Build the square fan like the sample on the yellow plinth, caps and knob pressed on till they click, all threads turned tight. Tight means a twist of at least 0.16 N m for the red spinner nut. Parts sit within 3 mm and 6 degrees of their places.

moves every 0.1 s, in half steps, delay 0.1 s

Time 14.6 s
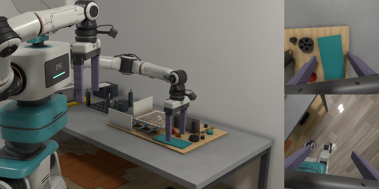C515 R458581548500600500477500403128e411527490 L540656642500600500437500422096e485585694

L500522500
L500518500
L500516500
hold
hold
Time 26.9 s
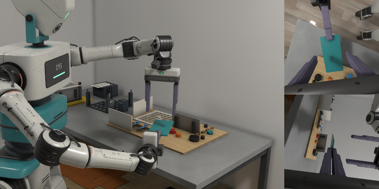C515 R518631595522500597501400500004e438605501 L521614607500600500403500523092e491563674

R500500500510500545500
R500500500515500560500
R500500500516500566500
R500500500516500568500
R500500500516500568500
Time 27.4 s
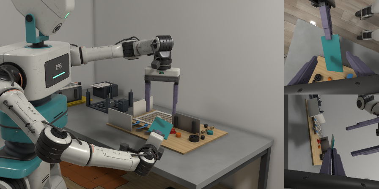C515 R518631595522500597550414488004e440602501 L521614607500600500403500523092e491563674

R500500500516500568500e508480499
R500500500516500568500
R500500500516500568500
R498502500516500568500
R498500502515500564500
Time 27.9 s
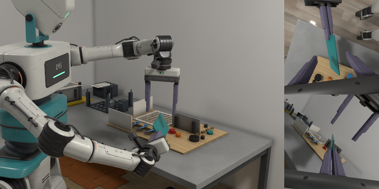C515 R518631595523500597591465478004e442598501 L521614607500600500403500523092e491563674

R500500500513500551500
R500500500508500534500
R500500500505500517500
hold
hold
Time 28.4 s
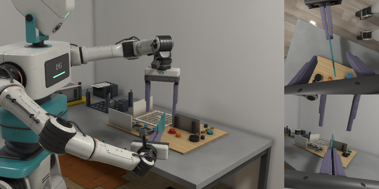C515 R518632595523499597597500477004e442597501 L521614607500600500403500523092e491563674

hold
L502506509500500500468
L503514517500500500460
L505518519500500500460
L505516517500500500460
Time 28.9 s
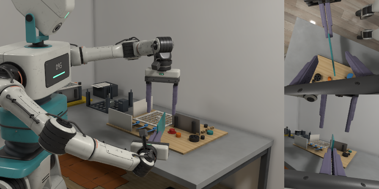C515 R518632595523499597597500477004e442597501 L521616610500600500403500523065e490564677

L502510511500500500465
hold
hold
hold
hold
